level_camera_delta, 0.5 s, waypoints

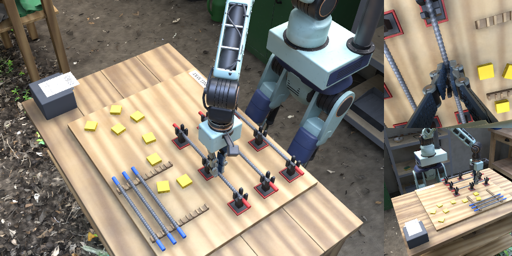R 72 965 739, 0 100 0, -82 0 -57, 9. Base. Camera 1893, 0 73 68, 100 0 0

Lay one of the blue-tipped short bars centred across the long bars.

R500500500500500500517 B500500500
